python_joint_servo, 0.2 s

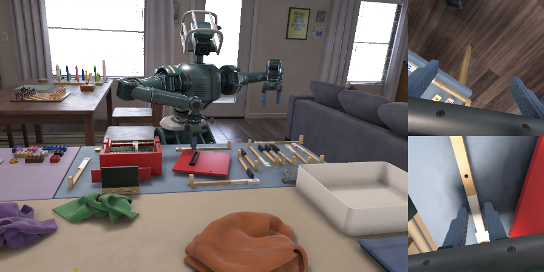R joints 96 65 -108 133 -97 78 4, 326 -234 18, 0 0 -100, 90 -43 0, 27. L joints 109 78 -86 131 -72 104 -125, 311 301 180, 1 0 -100, 0 100 0, 110. Torso joints 264. Base. Camera 1450 -1042 507, -76 58 -30, 60 80 4
right.servo_j([1.670, 1.127, -1.891, 2.316, -1.693, 1.369, 0.069])
right.gripper.move(0.027)
left.servo_j([1.904, 1.364, -1.497, 2.287, -1.261, 1.814, -2.175])
left.gripper.move(0.110)
torso.move(0.264)
base.move(0.000, 0.000, 0.000)

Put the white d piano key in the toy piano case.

right.servo_j([1.671, 1.127, -1.890, 2.316, -1.691, 1.370, 0.068])
right.gripper.move(0.000)
